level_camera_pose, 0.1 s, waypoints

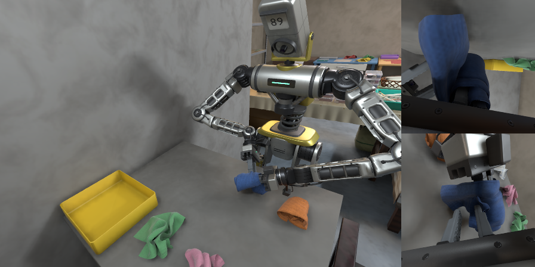R 179 566 675, -10 54 -84, -47 -77 -44, 25. L 148 557 630, -88 34 32, -39 -13 -91, 4. Base. Camera 637, -4 45 89, 100 8 0
R545642419490554416453423456025 L537639408412534532461487409004 B500500500

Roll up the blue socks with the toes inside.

R545642419490555417453424455026 L537640408412534533461488409000
